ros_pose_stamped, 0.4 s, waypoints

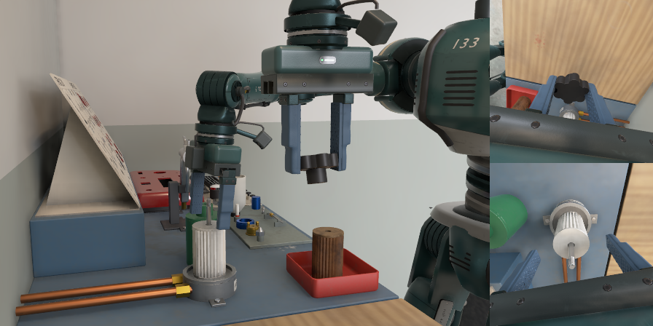R 591 34 1016, 10 2 -99, -23 97 0, 100. L 525 318 1144, -1 0 -100, 100 4 -1, 44. Base. Camera 733 782 1216, -26 -95 -15, -96 26 0
right_pose: {position: {x: 0.5915, y: 0.0337, z: 1.0163}, orientation: {x: -0.118, y: 0.992, z: 0.005, w: 0.051}}
right_gripper: {position: 0.1002}
left_pose: {position: {x: 0.5253, y: 0.3183, z: 1.1440}, orientation: {x: -0.691, y: -0.723, z: 0.004, w: 0.003}}
left_gripper: {position: 0.0440}
base: {forward: 0.0000, left: 0.0000, turn_left: 0.000}

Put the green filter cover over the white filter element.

right_pose: {position: {x: 0.5826, y: -0.0252, z: 1.0703}, orientation: {x: -0.116, y: 0.992, z: 0.009, w: 0.053}}
left_pose: {position: {x: 0.5254, y: 0.3184, z: 1.1444}, orientation: {x: -0.690, y: -0.723, z: 0.005, w: 0.003}}
left_gripper: {position: 0.0333}
base: {forward: -0.0004, left: -0.0003, turn_left: 0.000}
